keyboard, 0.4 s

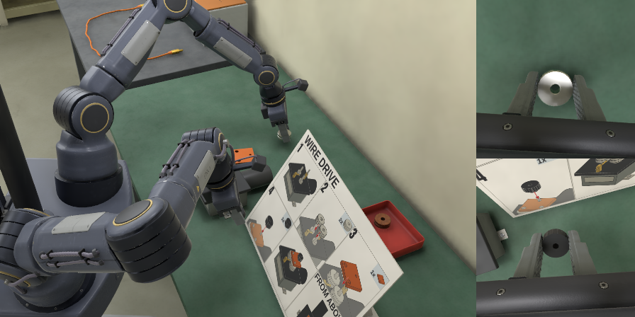R -4 858 813, 28 95 14, 13 11 -98, 28. L 136 991 1260, 30 96 0, -1 0 -100, 39. Base. Camera 1023, 0 65 76, 100 0 0

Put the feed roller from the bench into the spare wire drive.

R> x28 L> a27 r54 s38 i6 e13 j1 x10
